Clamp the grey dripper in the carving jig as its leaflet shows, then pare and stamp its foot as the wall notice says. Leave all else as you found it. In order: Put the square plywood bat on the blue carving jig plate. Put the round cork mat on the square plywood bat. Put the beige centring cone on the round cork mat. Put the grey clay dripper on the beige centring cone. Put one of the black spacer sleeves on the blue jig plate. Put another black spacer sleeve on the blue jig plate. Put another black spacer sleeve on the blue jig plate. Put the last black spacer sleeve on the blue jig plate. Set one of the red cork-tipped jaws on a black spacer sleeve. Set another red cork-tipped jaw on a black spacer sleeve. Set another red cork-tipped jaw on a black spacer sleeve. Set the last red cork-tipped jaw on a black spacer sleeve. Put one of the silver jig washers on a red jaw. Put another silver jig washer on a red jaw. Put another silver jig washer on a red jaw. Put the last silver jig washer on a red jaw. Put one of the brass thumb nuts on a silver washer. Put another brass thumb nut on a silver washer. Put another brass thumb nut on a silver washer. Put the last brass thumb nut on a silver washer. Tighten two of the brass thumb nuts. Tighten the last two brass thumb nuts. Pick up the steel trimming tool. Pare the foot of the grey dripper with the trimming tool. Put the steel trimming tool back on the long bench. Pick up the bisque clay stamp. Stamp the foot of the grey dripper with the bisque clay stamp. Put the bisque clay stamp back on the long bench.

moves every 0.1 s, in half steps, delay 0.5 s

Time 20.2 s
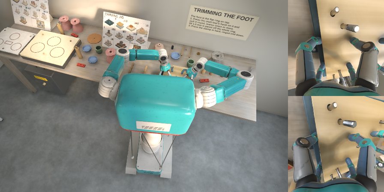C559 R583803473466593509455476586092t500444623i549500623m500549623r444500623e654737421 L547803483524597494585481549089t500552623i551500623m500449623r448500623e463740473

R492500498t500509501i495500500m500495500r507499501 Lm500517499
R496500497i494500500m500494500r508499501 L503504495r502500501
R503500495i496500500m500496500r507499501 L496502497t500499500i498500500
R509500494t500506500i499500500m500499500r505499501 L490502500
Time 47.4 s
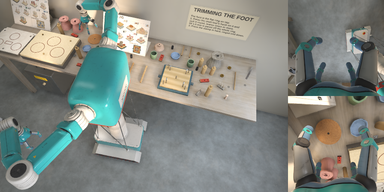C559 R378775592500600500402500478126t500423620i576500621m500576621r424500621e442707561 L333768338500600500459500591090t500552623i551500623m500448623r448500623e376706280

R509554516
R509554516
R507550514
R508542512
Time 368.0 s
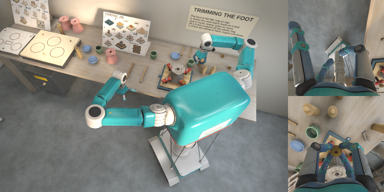C559 R597772489501600500455500411023t500482622i519500622m500518622r483500622e669730486 L464772415499600500464500593022t500518611i594500610m500483611r406500610e440709347

R500506498500500500500i487499494m502487494r511499495
R500498498i487499494m502487494r511499495
Ri487499494m502487494r511499495
R500498498i487499494m502487494r511499495
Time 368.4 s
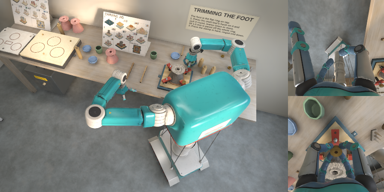C559 R587780490500600500470500405023t500482622i519500622m500518622r483500622e659735488 L464772415500600500464500593022t500518611i594500610m500483611r406500610e440709347

R500510500i487499494m502487494r511499495
R500522502i487499494m502487494r511499495
R500524502i487499494m502487494r511499495
R500522500i487499494m502487494r511499495
R498516500i487499494m502487494r511499495
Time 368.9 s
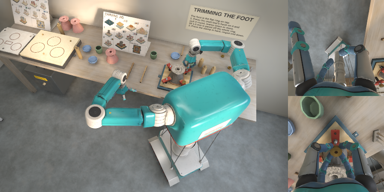C559 R587782489500600500470500405023t500482622i519500622m500518622r483500622e659737488 L464772415500600500464500593022t500518611i594500610m500483611r406500610e440709347

R498510498i487499494m502487494r511499495
R500506498i487499494m502487494r511499495
R500508498i487499494m502487494r511499495
R500512498i487499494m502487494r511499495
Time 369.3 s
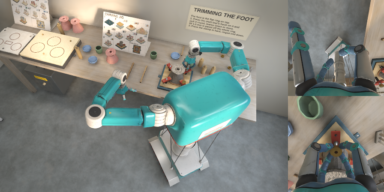C559 R586786490500600500470500405023t500482622i519500622m500518622r483500622e659739488 L464772415500600500464500593022t500518611i594500610m500483611r406500610e440709347

R500516498i487499494m502487494r511499495
R500510498i487499494m502487494r511499495
Ri487499494m502487494r511499495
Ri487499494m503487494r511499495
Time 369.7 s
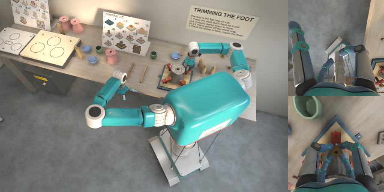C559 R586790490500600500470500405023t500482622i519500622m500518622r483500622e658741487 L464772415500600500464500593022t500518611i594500610m500483611r406500610e440709347

Ri487499494m503487494r511499495
Rt500506497i490499495m502490495r509499496
Rt500502499i496500499m501497499r503500499
Rt500499500i501500500m500501500r499500500
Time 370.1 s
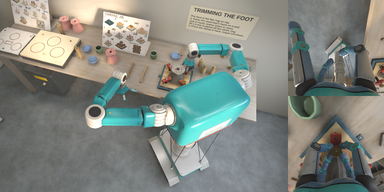C559 R586793490500600500470500405023t500481622i519500622m500518622r482500622e659742487 L464772415500600500464500593022t500518611i594500610m500483611r406500610e440709347

Rt500498500i502500500m500502500r498500500
Rt500497500i503500500m500503500r497500500
Rm500503500
Ri502500500r498500500
Rt500498500i502500500m500503500r496500500
Rt500498501i503500501m500503501
Rt500498501m500503501r497500501
Rt500498501r498500501
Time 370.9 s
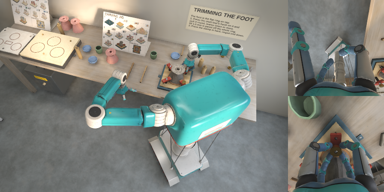C559 R586793490500600500470500405028t500478622i521500622m500520622r480500622e658742487 L464772415500600500464500593022t500518611i594500610m500483611r406500610e440709347

hold
Ri501500500m500501500r499500500
R500494500t500496500i504500500m500504500r496500500
R502476500
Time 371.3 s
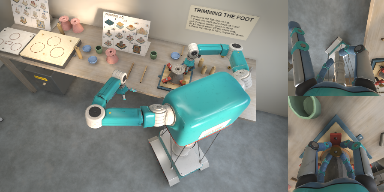C559 R586793490500600500470500405035t500476623i524500623m500524623r476500622e658742487 L464772415500600500464500593022t500518611i594500610m500483611r406500610e440709347

R506452501t500497500r497500500
R509424504
R519406506502502500500
R553420511500512500500
R589446516500524500500
R610472520500530500500e603466466
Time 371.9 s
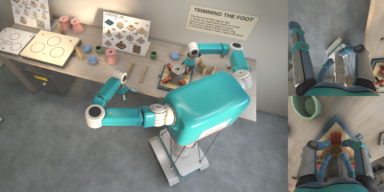C559 R586788490500600500470500405043t500471623i528500623m500528623r472500623e659740488 L464772415500600500464500593022t500518611i594500610m500483611r406500610e440709347

R616488519500532500500e607466454
R618496520498532500500
R618498520498532500500
R618498522500532500500
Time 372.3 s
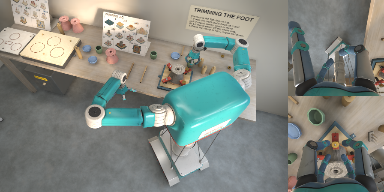C559 R597772493500600500461500408044t500471623i529500623m500528623r471500623e669730486 L464772415500600500464500593022t500518611i594500610m500483611r406500610e440709347

R618498520500532498500
R618498520500532498500
R618498522500532500500
R618498522500532500500
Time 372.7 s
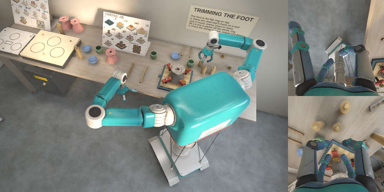C559 R622771497499600500441499419044t500471623i529500623m500528623r471500623e691723475 L464772415500600500464500593022t500518611i594500610m500483611r406500610e440710347

R616498521500532500500
R616504521498532500500
R612512521500530500500
R596534517500526498500
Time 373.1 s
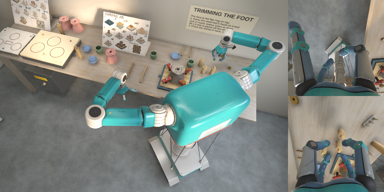C559 R648771502500600500423500436044t500471623i529500623m500528623r471500623e706712459 L464772415500600500464500593022t500518611i594500610m500483611r406500610e440710347

R575556513500520498500
R545576507500514500500
R524584503
R508584500500502500500
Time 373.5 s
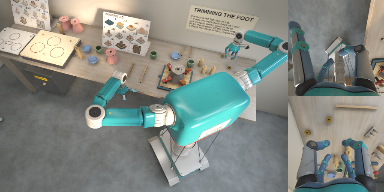C559 R670772506499600500412499453044t500471623i529500623m500528623r471500623e710703449 L464772415500600500464500593022t500518611i594500610m500483611r406500610e440710347

R500578500
R498568500
R500550500
R500526498
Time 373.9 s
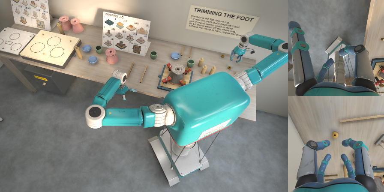C559 R684788509500600500406500465044t500471623i529500623m500528623r471500623e711705448 L464772415500600500464500593022t500518611i594500610m500483611r406500610e440710347

hold
hold
hold
R500510500
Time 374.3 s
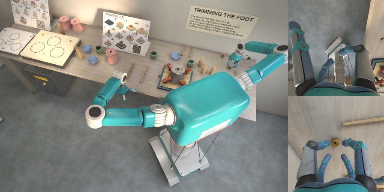C559 R684803509500600500406500466044t500471623i529500623m500528623r471500623e711713452 L464772415500600500464500593022t500518611i594500610m500483611r406500610e440710347

R500522502
R502528502
R502526502
R500524500
R500518500e496508507
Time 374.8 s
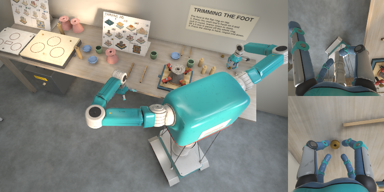C559 R684804509500600500406500466044t500471623i529500623m500528623r471500623e711714452 L464772415500600500464500593022t500518611i594500610m500483611r406500610e440710347

R500510498
hold
hold
hold
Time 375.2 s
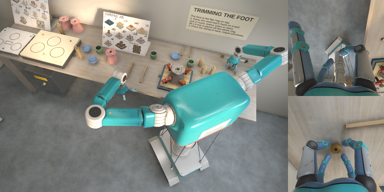C559 R684811509500600500406500466044t500471623i529500623m500528623r471500623e711719454 L464772415500600500464500593022t500518611i594500610m500483611r406500610e440710347

Rt500504500i496500500m500496500r504500500
Rt500512500i489500500m500488500r512500500
Ri489500500
Rt500511500i488500500m500489500r512500500
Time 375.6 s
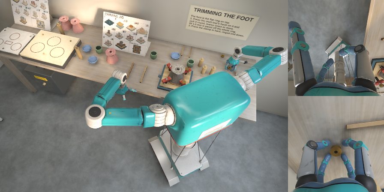C559 R684812509500600500406500466044t500471623i529500623m500528623r471500623e710719454 L464772415500600500464500593022t500518611i594500610m500483611r406500610e440709347

Rt500503498i495500498m500495498r505500498
Rt500506496i491500495m500489494r509500495
Rt500510493i485500491m500483490r515500491
hold
Rt500510495i486500493m500484492r514500493
Rm500485493r513500494
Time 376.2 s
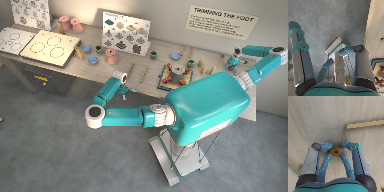C559 R684812509500600500406500466027t500481624i520500624m500521624r480500624e710719454 L464772415500600500464500593022t500518611i594500610m500483611r406500610e440709347

hold
hold
R500476500
R500450500
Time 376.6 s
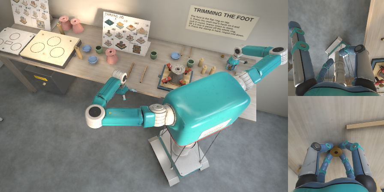C559 R684813509500600500406500466024t500481622i519500622m500519622r481500622e710719454 L464772415500600500464500593022t500518611i594500610m500483611r406500610e440709347

R500420500
R500398498
R498380500
R490376498500498500500
R462386496500492500500
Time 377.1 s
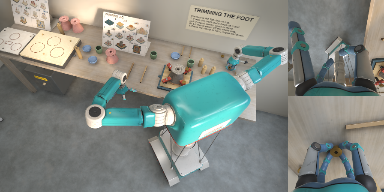C559 R684810510500600500406500466024t500481622i519500622m500519622r481500622e711716453 L464772415500600500464500593022t500518611i594500610m500483611r406500610e440709347

R428408494500484500500
R400442492500480500500
R382474490500476500500
R375492491500474500500
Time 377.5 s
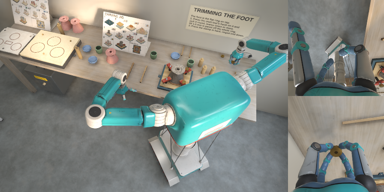C559 R684791509500600500406500466024t500481622i519500622m500519622r481500622e711706449 L464771415500600500464500593022t500518611i594500610m500483611r406500610e440709347

R373496491500474500500e461560574
R372496488500474500500
R372496488500474500500
R373498491500474502500
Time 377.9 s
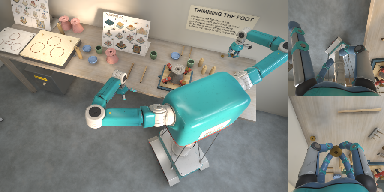C559 R667771508500600500411500455024t500481622i519500622m500519622r481500622e709706452 L464772415500600500464500593022t500518611i594500610m500483611r406500610e440709347

R373498491500474502500
R374498489502474500500
R374496489502474500500
R374496489500474502500
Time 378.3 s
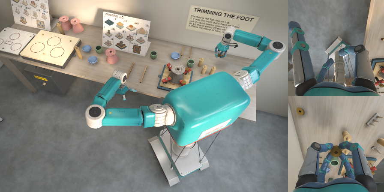C559 R639771506501600500422500438024t500481622i519500622m500519622r481500622e698719469 L464772415499600500464500593022t500518611i594500610m500483611r406500610e440710347

R374496489500474502500
R374498489500474500500
R373498491502474500500
R373498491502474500500
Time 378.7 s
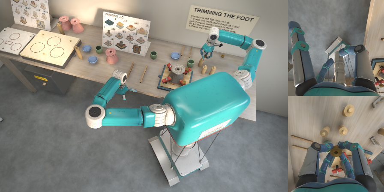C559 R615771504500600500433500426024t500481622i519500622m500519622r481500622e683726480 L464771415499600500464500593022t500518611i594500610m500483611r406500610e440710347

R378502490502476500500
R392520490502478502500
R412536492500482502500e419508488
R448546496500490500500
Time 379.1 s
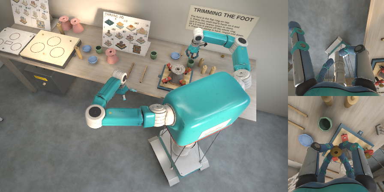C559 R584771502500600499451500413024t500481622i519500622m500519622r481500622e651731490 L464772415499600500464500593022t500518611i594500610m500483611r406500610e440710347

R478544496502496500500
R496528497
hold
R500496498500500502500
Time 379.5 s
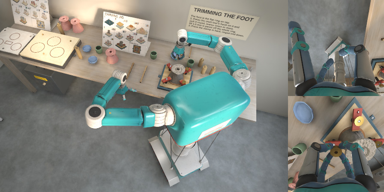C559 R562773500500600500465500406024t500481622i519500622m500519622r481500622e633731490 L464772415500600500464500593022t500518611i594500610m500483611r406500610e440710347

hold
R502500498
R502510500
R500522500
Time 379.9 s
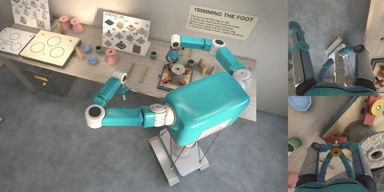C559 R555782500500600500470500405024t500481622i519500622m500519622r481500622e626734488 L464772415500600500464500593022t500518611i594500610m500483611r406500610e440709347

R500526498
R500522498
R500514498
R500508498
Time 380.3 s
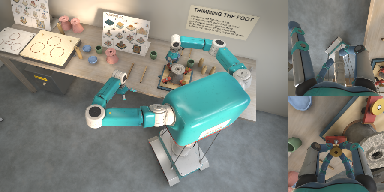C559 R555782500500600500470500405024t500481622i519500622m500519622r481500622e626734488 L464772415500600500464500593022t500518611i594500610m500483611r406500610e440709347

R500506498
R500508498
R500514498
R500516500
